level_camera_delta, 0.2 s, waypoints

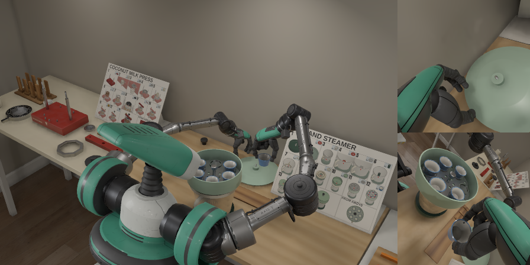R 223 965 1339, 0 100 0, -92 0 39, 26, tips 15 18 125, 15 73 126, 6 45 63, -10 43 56, -22 42 51. L 174 1160 1646, 0 100 -1, -82 -1 -58, 43, tips 15 -18 124, 24 -75 126, 6 -76 125, -10 -40 66, -22 -39 60. Base. Camera 1234, -1 54 84, 100 2 0

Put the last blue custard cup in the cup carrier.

R452477515500486500485t501514498i501486497m500500500r500500500l501500500 L500500500500500500501t500500500i500500500m500500500r500500499l500500500 B500500500
